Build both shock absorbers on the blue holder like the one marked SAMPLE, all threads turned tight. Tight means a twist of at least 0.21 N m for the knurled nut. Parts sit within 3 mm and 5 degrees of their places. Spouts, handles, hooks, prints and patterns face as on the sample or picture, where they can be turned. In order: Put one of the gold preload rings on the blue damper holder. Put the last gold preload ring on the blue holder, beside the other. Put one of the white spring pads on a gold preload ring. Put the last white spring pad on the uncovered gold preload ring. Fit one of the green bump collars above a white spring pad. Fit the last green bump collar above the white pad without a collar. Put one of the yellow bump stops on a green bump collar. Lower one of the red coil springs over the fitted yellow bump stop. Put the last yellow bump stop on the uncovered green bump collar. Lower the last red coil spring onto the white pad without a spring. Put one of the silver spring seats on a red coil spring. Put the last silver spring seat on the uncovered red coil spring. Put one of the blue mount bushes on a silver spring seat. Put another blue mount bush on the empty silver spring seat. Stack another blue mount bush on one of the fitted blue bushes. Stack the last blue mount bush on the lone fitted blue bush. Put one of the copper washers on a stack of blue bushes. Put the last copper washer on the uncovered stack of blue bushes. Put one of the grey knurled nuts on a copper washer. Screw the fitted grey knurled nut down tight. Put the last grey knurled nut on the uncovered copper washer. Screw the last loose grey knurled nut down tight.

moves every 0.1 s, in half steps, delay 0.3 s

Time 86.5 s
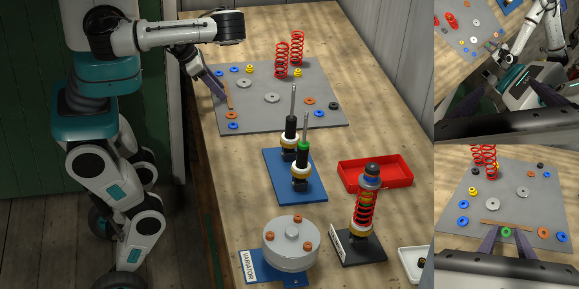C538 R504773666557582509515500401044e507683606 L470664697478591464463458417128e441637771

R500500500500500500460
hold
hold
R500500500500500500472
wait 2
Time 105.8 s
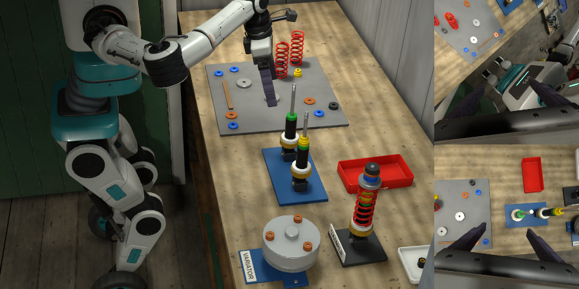C538 R537728599522597499492501400115e474672545 L470664697478591464463458417128e441637771

R523508607502478496500
R523508607502478496500
R521508607502478494500
R521508607502478494500e538494575
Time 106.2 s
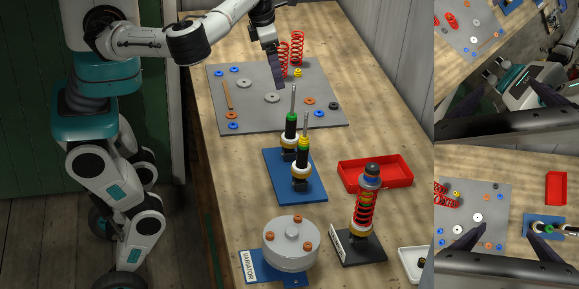C538 R542730625525597504511502401115e486666559 L470664697478591464463458417128e441637771

R523506607502478494500e534494579
R523508605502478496500
R521508607502478496500
R521508607502478494500
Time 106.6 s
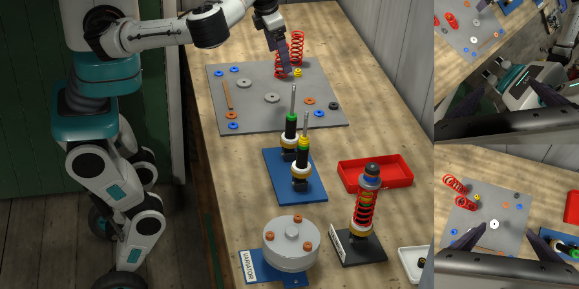C538 R547732649527596509527502404115e496665575 L470664697478591464463459417128e441637771

R521508607500478494500
R522508603500478494500
R520508595502480496500
R518510580502484496500
